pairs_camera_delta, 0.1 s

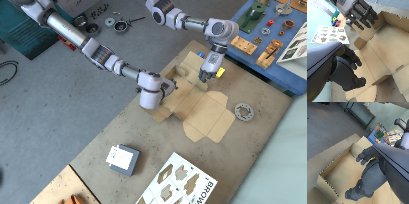R 58 -60 746, 14 25 96, 54 -83 14, 80, tips 15 -1 124, 25 94 125, 5 94 125, -15 95 122, -37 90 109. L 275 -135 733, 23 49 84, 65 -72 24, 30, tips 15 -24 124, 23 -69 125, 5 -69 125, -11 -40 66, -27 -37 59. Base. Camera 802, -5 -35 -93

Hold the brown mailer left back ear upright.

R: position x=+5 y=+3 z=+24 rotation rx=-1.8 ry=-1.1 rz=+0.5 grip=+1 thumb thumb_x=+0 thumb_y=+0 thumb_z=+0 index index_x=+0 index_y=+0 index_z=+0 middle middle_x=+0 middle_y=+0 middle_z=+0 ring ring_x=+0 ring_y=+0 ring_z=+0 little little_x=-1 little_y=+3 little_z=-2 | L: position x=+3 y=+5 z=+24 grip=+1 thumb thumb_x=+0 thumb_y=+0 thumb_z=+0 index index_x=+0 index_y=-1 index_z=+1 middle middle_x=+0 middle_y=+1 middle_z=+0 ring ring_x=+0 ring_y=+0 ring_z=+0 little little_x=+0 little_y=+0 little_z=-1 | base forward=+0 left=+0 turn_left=+0.0
